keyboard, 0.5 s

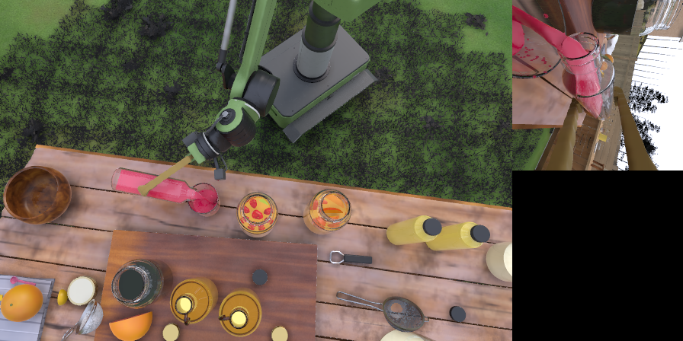R -255 831 186, -82 30 -48, -6 -89 -45, 60. Camera 959, 0 97 26, 100 0 0

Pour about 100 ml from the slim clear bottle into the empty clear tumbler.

> a2 f8 k1 l5 x20
